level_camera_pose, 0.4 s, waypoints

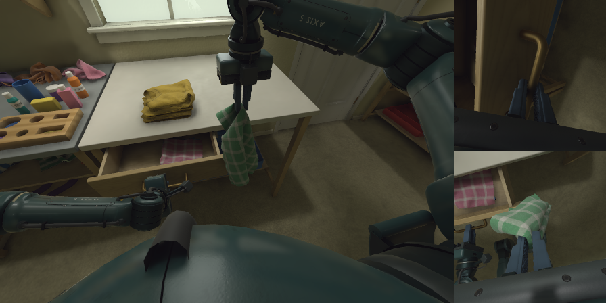R 36 257 385, 0 100 0, 97 0 24, 9. L -202 509 293, -16 71 69, 17 71 -69, 12. Base. Head -14 48. Camera 1225, 0 75 66, 100 0 0
R509564346500600500597500524009 L449627323484571569517571431012 B500500500 E500500

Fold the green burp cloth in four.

R509564346500600500597500523006 L453627310485571569516570431000
